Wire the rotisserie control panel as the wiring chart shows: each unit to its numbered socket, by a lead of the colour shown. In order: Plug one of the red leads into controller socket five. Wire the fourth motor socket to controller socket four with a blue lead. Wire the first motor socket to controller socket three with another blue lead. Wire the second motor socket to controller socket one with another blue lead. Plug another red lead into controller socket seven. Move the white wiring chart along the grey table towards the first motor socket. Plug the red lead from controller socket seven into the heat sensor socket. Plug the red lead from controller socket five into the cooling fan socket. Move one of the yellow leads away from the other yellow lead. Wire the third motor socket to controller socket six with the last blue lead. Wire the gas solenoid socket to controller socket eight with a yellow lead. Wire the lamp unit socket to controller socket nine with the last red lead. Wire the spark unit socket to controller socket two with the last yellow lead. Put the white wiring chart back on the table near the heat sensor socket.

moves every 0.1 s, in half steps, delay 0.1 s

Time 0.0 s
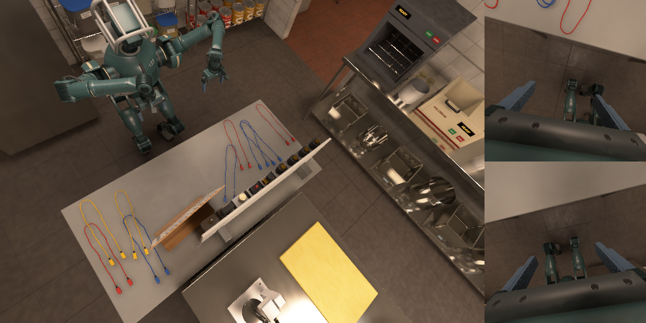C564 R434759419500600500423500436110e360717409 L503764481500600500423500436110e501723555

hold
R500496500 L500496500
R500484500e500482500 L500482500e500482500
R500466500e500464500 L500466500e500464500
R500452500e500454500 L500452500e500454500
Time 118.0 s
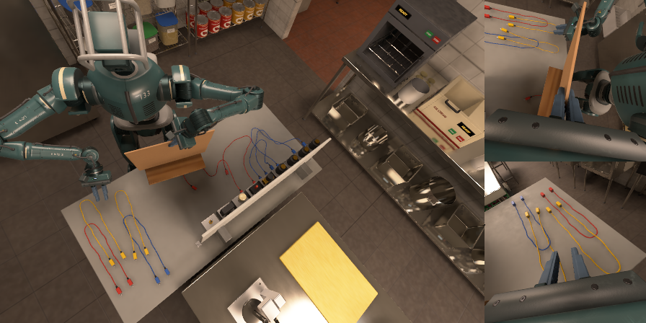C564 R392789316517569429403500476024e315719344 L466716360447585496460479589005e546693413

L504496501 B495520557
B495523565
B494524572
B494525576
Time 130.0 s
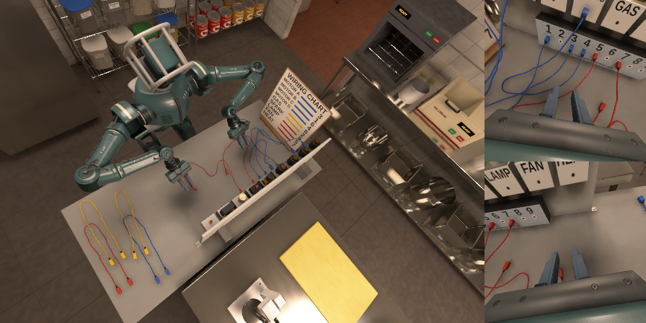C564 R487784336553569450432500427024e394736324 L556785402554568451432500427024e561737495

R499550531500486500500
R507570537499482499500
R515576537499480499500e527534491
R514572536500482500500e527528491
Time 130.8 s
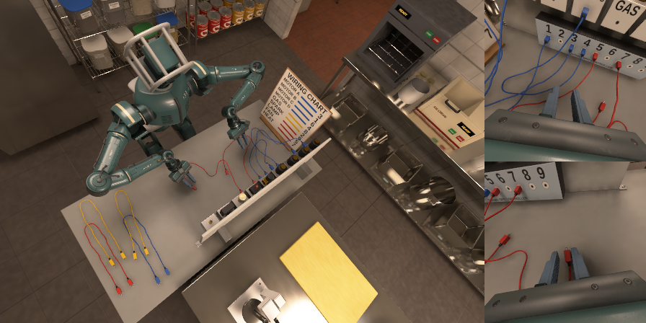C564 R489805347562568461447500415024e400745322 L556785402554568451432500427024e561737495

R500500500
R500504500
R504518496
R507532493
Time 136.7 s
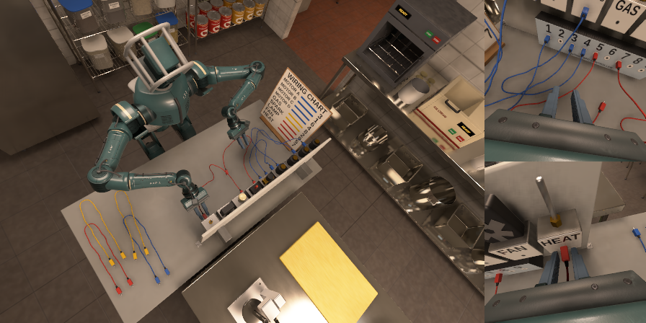C564 R507774300547568444423500436024e407732323 L556785402554568451432500427024e561737495

R498500504 L504500502
R482494522 L528502510500504500500
R464488544 L554502521500510500500
R452486560e464490506 L575502529500514500500
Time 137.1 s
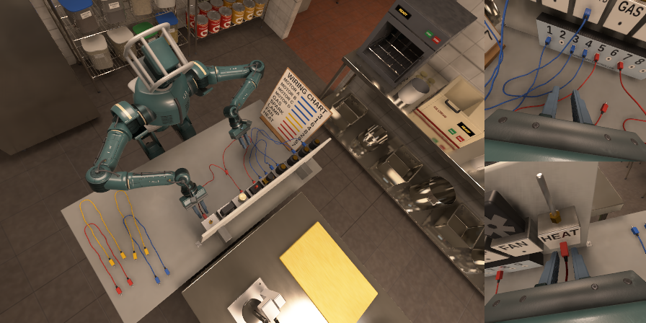C564 R505774303547568444423500436024e405732324 L560785403553568450431500428024e561738497

R449490569 L582502530500514500500
R447502576 L577502527500512500500
R448512586 L560502521500510500500
R461516593e503492503 L532500511499506499500
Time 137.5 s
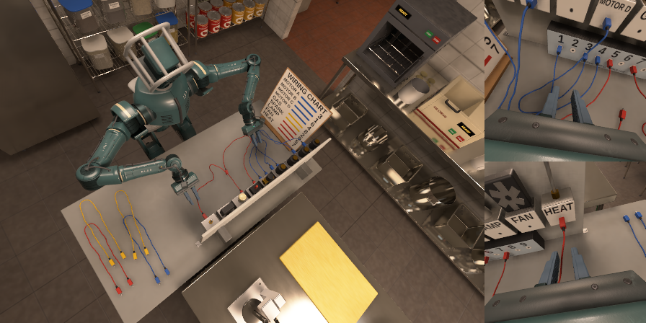C564 R494772318547568444423500436024e398731324 L576785409547569445424500435024e557742513

R478516597500504500500e535478503
R507516594501508501500e583468505 L500500500
R537514588501514501500e627464511
R559514582501516501500e648468522
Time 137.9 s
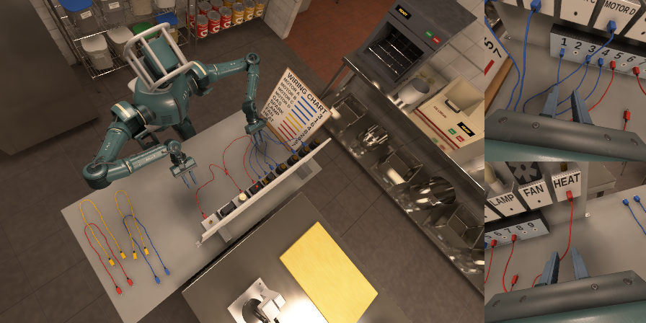C564 R493776340543568441419500441024e412725326 L578785410547568443423500436024e556744516

R569512578501516501500e647476536
R571510574500514500500e635486547 L500500500
R571508574500514500500e625494556
R571508574500514500500e616502561
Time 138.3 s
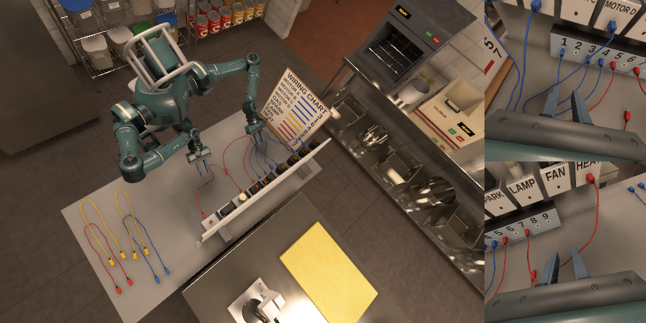C564 R506778354537568437414500449024e435722332 L578785410547568443423500436024e556744516

R571510574500514500500e606504568
R571510574500514500500e596506575
R569512572500514500500e584492588
R565530562500512500500e573502585
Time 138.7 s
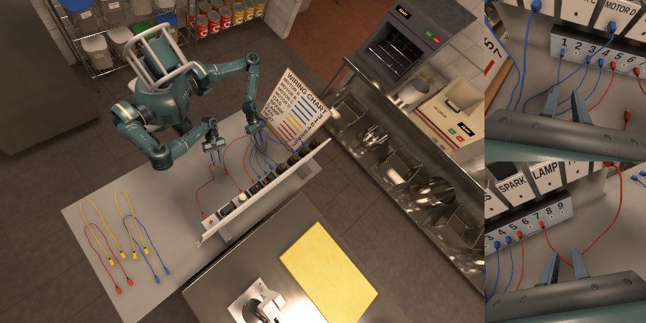C564 R521780370529568433409499459024e458723347 L578785410547568443423500436024e556744516

R557552551501510499500e564526569
R540580529501506499500e548550540
R524592505e530554518
R510586493e518548505
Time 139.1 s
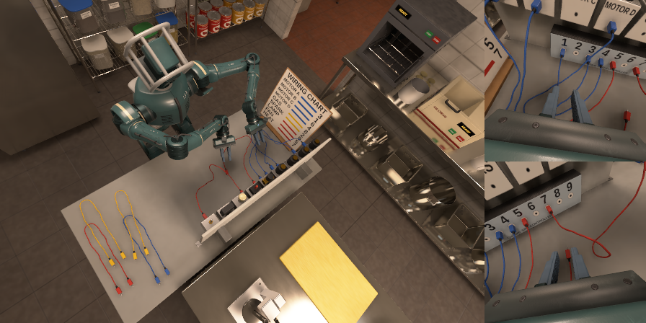C564 R532792379525568431406500466024e472727362 L578785410547568443423500436024e556743516

R505568493
R502538496
R501514499
hold
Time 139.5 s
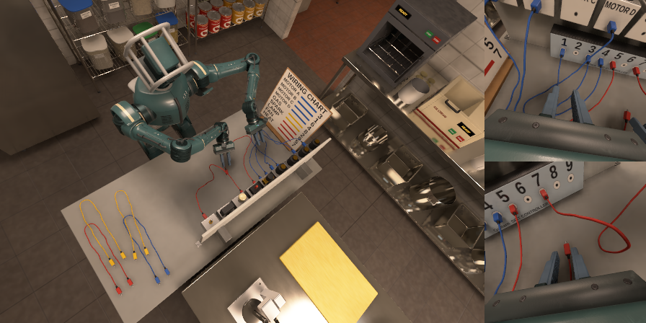C564 R533804378525568431406500465024e475736363 L578785410547568443423500436024e556744516

hold
R504516483501500501500
R508530468
R507536469
R505532482
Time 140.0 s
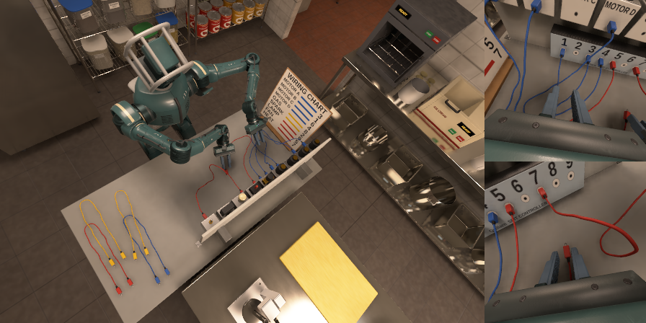C564 R534808374525568432406499465024e475739360 L578785410547568443423500436024e556744516

R503528492
R502526496
R500516497
R500506500
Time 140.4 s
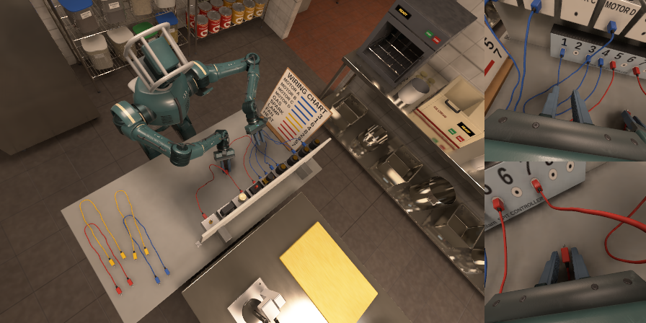C564 R534814372525568431406499465024e475742360 L578785410547568443423500436024e556744516

hold
R500500500500502500476
hold
hold
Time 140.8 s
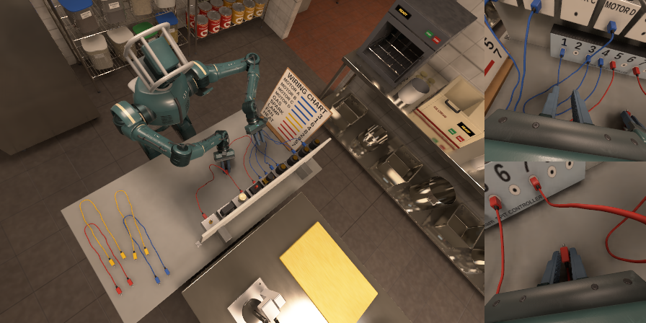C564 R534814372525568431406499466015e475742360 L578785410547568443423500436024e556744516

hold
hold
hold
R497474508e498476504
R494448511500498500500
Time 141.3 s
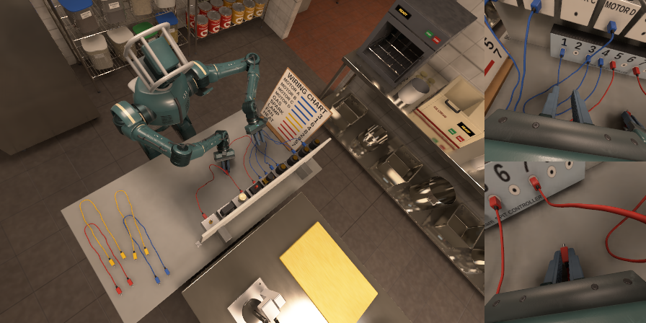C564 R534814372524568431406499466013e475742360 L578785410547568443423500436024e556744516

R486434499500496500500
R477436478500492500500
R467438452500486500500
R460444433500484500500e426448432
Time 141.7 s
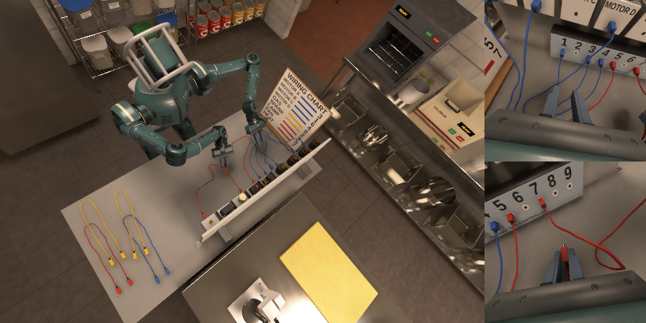C564 R531801370528568433408500461013e471733357 L578785410547568443423500436024e556744516

R456448423500482500500e412450428
R455448422500482500500e404460431
R455446422500480500500e394462438
R456448423500480500500
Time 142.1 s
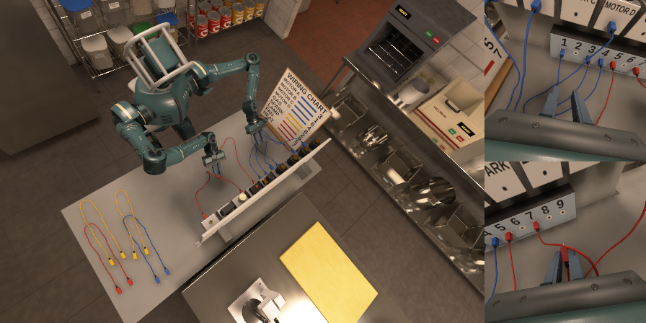C564 R521789354537569438414500449013e453723342 L578785410547568443423500436024e556744516

R458448422499482499500
R465452418499482499500
R491464410500488500500
R517476409499494501500e457506485
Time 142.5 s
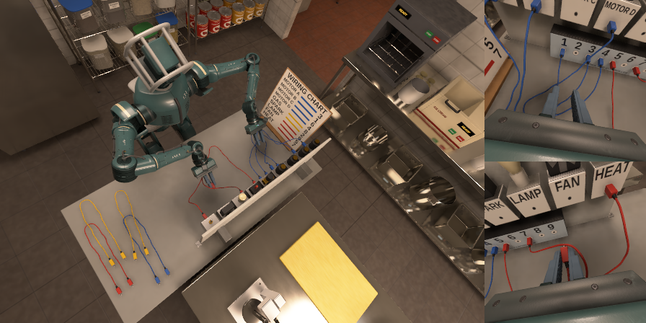C564 R513779337546568443422501437013e429720331 L578785410547568443423500436024e556744516

R530488421e489508494
R532494440e503508497
R518500467e504506499
R506502489e503500500
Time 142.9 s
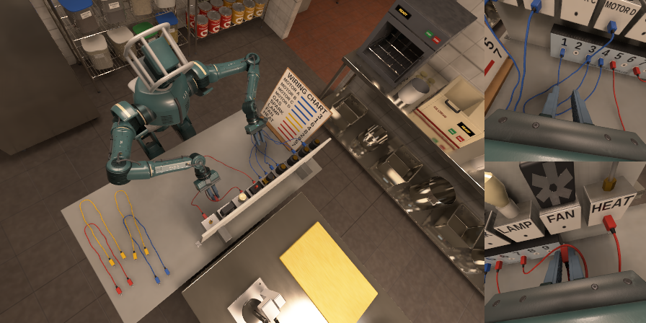C564 R519776321546568444423500436013e424721329 L578785410547568443423500436024e556744516

hold
hold
hold
hold
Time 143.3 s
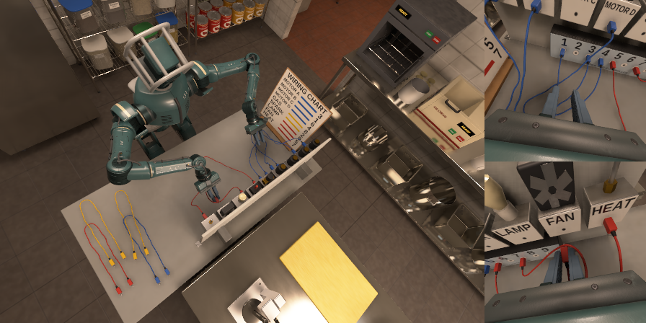C564 R519777321546568444423500436013e424721329 L578785410547568443423500436024e556744516

hold
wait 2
R505492490
R506486480
R508486476
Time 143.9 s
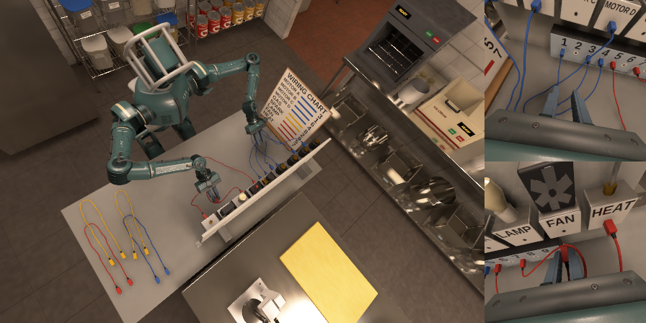C564 R520776320546568444423500436013e424721329 L578785410547568443423500436024e556744516

R509490478
R512494481
R513498482
R512500484
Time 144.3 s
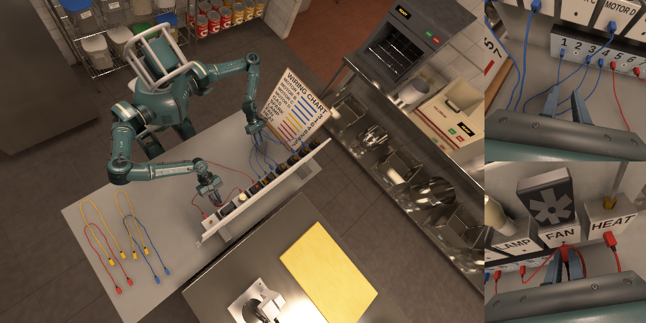C564 R522774315546568444423500436013e425722329 L578785410547568443423500436024e556744516

R513500485
R516500479
R519500477
R516500479
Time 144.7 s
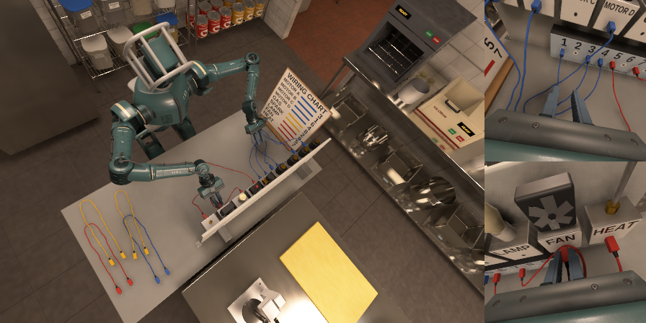C564 R524774313545570444423500436013e426722329 L578785410547568443423500436024e556744516

hold
hold
R513500482
R507500490
R500500500e492494500
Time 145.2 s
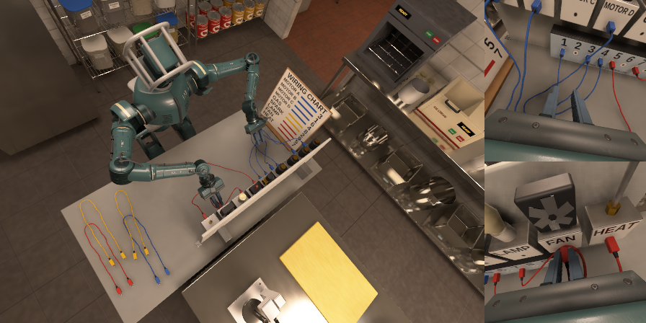C564 R524774314545570445423499436013e426723329 L578785410547568443423500436024e556744516

R499500501
R500500503
hold
hold
